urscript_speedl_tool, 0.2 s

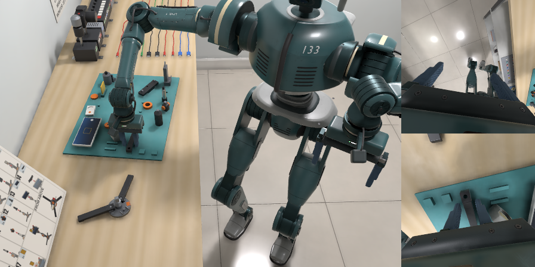R -253 992 930, 1 100 0, -100 1 9, 34. L 312 653 531, 0 100 0, -85 0 53, 110. Base. Camera 1025, 0 71 70, 100 0 0

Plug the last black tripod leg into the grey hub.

speedl(in_tool([0.001, -0.002, 0.021, 0.00, 0.00, 0.00]), a=5) # right
rq_move(177) # right
speedl(in_tool([0.000, 0.000, 0.000, 0.00, 0.00, 0.00]), a=5) # left
rq_move(0) # left
set_base([0.000, 0.000, 0.00])
